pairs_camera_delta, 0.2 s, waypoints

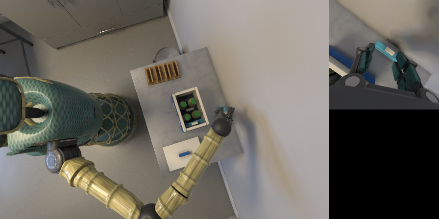R 336 30 990, 36 -23 91, 63 77 -5, 55. Base. Camera 1154, -1 -8 -100

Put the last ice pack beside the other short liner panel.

position x=+34 y=-7 z=+13 rotation rx=-0.4 ry=+2.2 rz=+14.4 | base forward=+0 left=+0 turn_left=+0.0
